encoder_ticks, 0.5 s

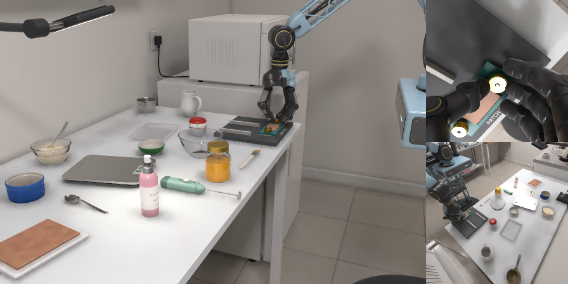R joints 79 59 60 116 111 -52 -7, 543 -321 53, 0 1 -100, -88 -48 0, 19, tips 0 -21 175, 30 15 176, 0 21 178, -30 15 176. Torso joints 483. Camera 265 1147 492, 31 -89 -34, -94 -34 0
2946,2721,2730,3368,3307,1455,1966,19,0,-21,175,30,15,176,0,21,178,-30,15,176,483

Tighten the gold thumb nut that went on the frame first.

2906,2667,2662,3366,3365,1513,2458,4,0,-12,172,30,16,176,0,13,175,-30,16,177,482
